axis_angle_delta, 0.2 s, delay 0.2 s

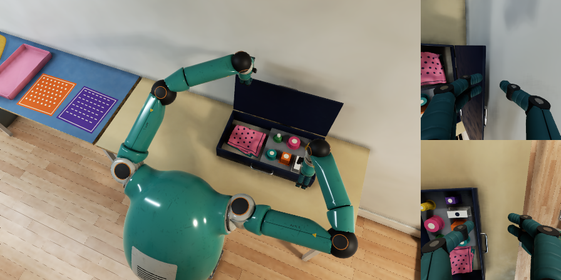R 344 -408 192, 1 0 -100, -100 -1 -1, 59, tips 0 -39 146, 12 38 146, -12 38 147. L 639 -69 369, 57 0 -82, 82 0 57, 30, tips 0 24 145, 12 -23 147, -12 -23 146. Base. Camera -222 -286 1329, 45 22 -87, 38 -92 -4

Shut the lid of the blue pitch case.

right position: 0.0 0.0 0.0; rotation: -0.61 -0.06 -0.79 0.1; gripper: 5.9; index: 0.0 -0.1 0.0; middle: 0.0 0.0 0.0
left position: 0.6 0.0 -1.7; rotation: -0.15 -0.98 -0.14 0.2; gripper: 3.0; thumb: 0.0 0.0 0.0; index: 0.0 -0.1 0.0; middle: 0.0 0.0 0.0
base: 0.0 0.0 0.0
